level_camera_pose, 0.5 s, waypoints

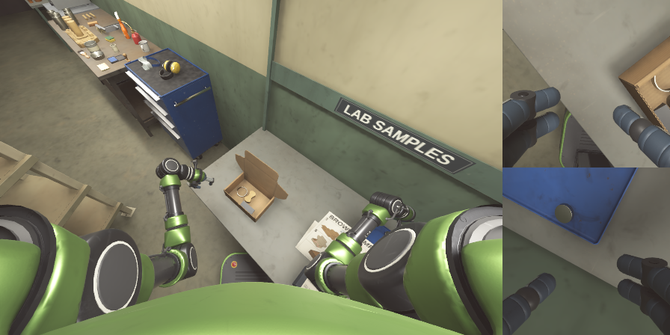R 641 779 208, 37 93 6, -90 33 28, 51, tips 0 -34 145, 12 34 146, -12 34 146. L -245 788 389, 8 99 15, 99 -10 8, 44, tips 0 31 146, 12 -30 146, -12 -30 147. Base. Head 0 58. Camera 974, 0 85 53, 100 0 0
R660695302537593506410533528051t500500500i500500500m500500500 L439697347508599515599490508044t500500500i500500500m500500500 B500500500 E500500

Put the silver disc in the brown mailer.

R683722288501600500416501554051t500501500i500499500m500499500
